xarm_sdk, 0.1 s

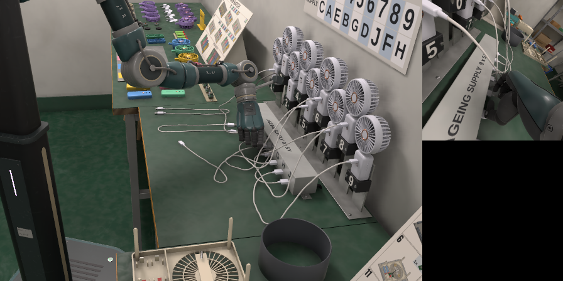R 162 -618 816, 3 -16 -99, -96 -28 2, 11, tips 17 28 107, 18 66 107, 6 43 74, -10 41 64, -21 39 60. Base. Camera -938 -694 1470, 85 17 -51, 22 -97 4
arm.set_servo_cartesian([162.1, -617.5, 815.7, 179.0, -9.4, -73.3])
arm.set_gripper_position(100)
arm.move_thumb(17.4, 28.2, 106.9)
arm.move_index(17.5, 66.2, 107.4)
arm.move_middle(6.1, 42.9, 73.5)
arm.move_ring(-10.2, 41.2, 63.6)
arm.move_little(-21.3, 39.4, 59.5)
base.move(0.0, 0.0, 0.0)

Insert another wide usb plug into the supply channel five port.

arm.set_servo_cartesian([161.3, -614.9, 821.7, 178.9, -9.2, -73.4])
arm.set_gripper_position(145)
arm.move_thumb(18.1, 24.2, 107.6)
arm.move_index(17.5, 65.2, 107.4)
arm.move_middle(6.1, 43.9, 74.5)
arm.move_ring(-10.2, 41.3, 64.7)
arm.move_little(-20.9, 39.5, 59.9)
base.move(-0.1, 0.3, 0.0)
